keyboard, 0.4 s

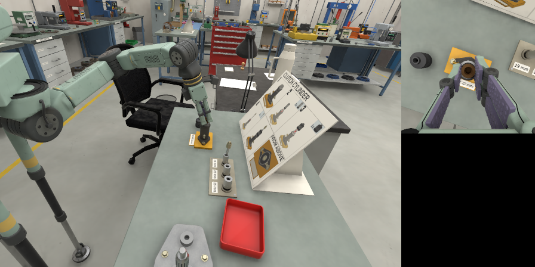R 40 372 676, 34 94 9, 27 0 -96, 20. Camera 485, 4 55 83, 100 -6 0

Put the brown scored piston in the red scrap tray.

> r15 x20
